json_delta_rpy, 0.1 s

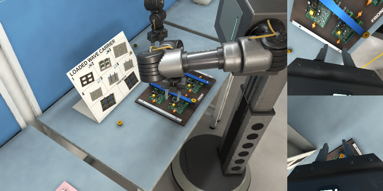R 387 -358 116, -1 1 -100, -86 -51 0, 45. L 332 43 118, 0 0 -100, -97 23 0, 45. Base. Camera 476 909 1049, 0 -69 -73, -100 1 -1

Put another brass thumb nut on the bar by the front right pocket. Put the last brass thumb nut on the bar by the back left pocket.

{"right": {"position": {"x": 10.7, "y": -14.5, "z": 0.0}, "rotation": {"roll": 0.0, "pitch": 0.0, "yaw": 9.1}}, "left": {"position": {"x": 21.0, "y": 5.6, "z": 0.0}, "rotation": {"roll": 0.0, "pitch": 0.1, "yaw": 10.4}}}
